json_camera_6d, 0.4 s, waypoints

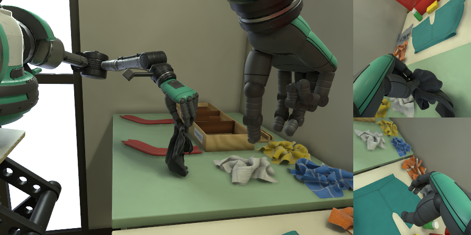R 118 12 354, -5 96 27, 78 -13 62, 49, tips 15 15 125, 23 79 126, 6 79 126, -10 40 66, -22 39 59. L 19 28 781, 18 96 21, -61 -5 79, 0, tips 22 -47 122, 16 -59 126, 4 -42 119, -10 -43 56, -22 -42 51. Base. Camera 377, 4 -96 -26
{"right": {"position": [0.118, 0.012, 0.354], "rotation": [-0.628, -0.237, 0.742, 0.777, -0.130, 0.616], "gripper": 0.049, "thumb": [0.015, 0.015, 0.125], "index": [0.023, 0.079, 0.126], "middle": [0.006, 0.079, 0.126], "ring": [-0.010, 0.040, 0.066], "little": [-0.022, 0.039, 0.059]}, "left": {"position": [0.019, 0.028, 0.781], "rotation": [-0.774, 0.269, -0.573, -0.606, -0.055, 0.794], "gripper": 0.000, "thumb": [0.022, -0.047, 0.122], "index": [0.016, -0.059, 0.126], "middle": [0.004, -0.042, 0.119], "ring": [-0.010, -0.043, 0.056], "little": [-0.022, -0.042, 0.051]}, "base": [0.000, 0.000, 0.000]}

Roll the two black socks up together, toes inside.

{"right": {"position": [0.117, 0.012, 0.354], "rotation": [-0.627, -0.234, 0.743, 0.777, -0.130, 0.615], "gripper": 0.049, "thumb": [0.015, 0.015, 0.125], "index": [0.023, 0.079, 0.125], "middle": [0.006, 0.079, 0.125], "ring": [-0.010, 0.040, 0.066], "little": [-0.021, 0.038, 0.059]}, "left": {"position": [0.016, 0.030, 0.781], "rotation": [-0.767, 0.269, -0.582, -0.616, -0.054, 0.786], "gripper": 0.000, "thumb": [0.020, -0.074, 0.105], "index": [0.020, -0.037, 0.117], "middle": [0.005, -0.038, 0.117], "ring": [-0.011, -0.043, 0.056], "little": [-0.022, -0.042, 0.051]}, "base": [0.000, 0.000, -0.001]}
